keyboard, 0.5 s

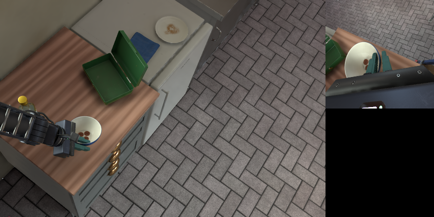R -91 1206 442, 65 75 9, 5 7 -100, 13. Camera 1326, 13 89 44, 99 -14 0

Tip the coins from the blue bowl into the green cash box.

> d43 r6 w107 k8 q11 j2 x13
